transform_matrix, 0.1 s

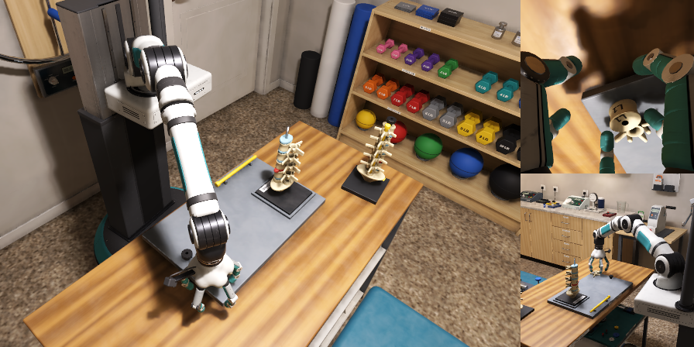R 632 -392 53, -1 5 -100, -16 99 5, 93, tips 0 -55 147, 52 -17 147, 32 44 146, -32 44 146, -52 -16 147. Base. Camera 943 -790 921, -35 65 -68, 84 54 8
matrix: -0.988 -0.156 -0.012 0.632 -0.156 0.986 0.053 -0.392 0.004 0.055 -0.998 0.053; gripper: 0.093; thumb: 0.000 -0.055 0.147; index: 0.052 -0.017 0.147; middle: 0.032 0.044 0.146; ring: -0.032 0.044 0.146; little: -0.052 -0.016 0.147
base: 0.000 0.000 0.000

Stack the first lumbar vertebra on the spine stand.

matrix: -0.988 -0.156 -0.011 0.632 -0.156 0.986 0.053 -0.393 0.003 0.054 -0.999 0.043; gripper: 0.091; thumb: 0.000 -0.053 0.147; index: 0.050 -0.017 0.147; middle: 0.031 0.043 0.146; ring: -0.031 0.043 0.146; little: -0.050 -0.016 0.147
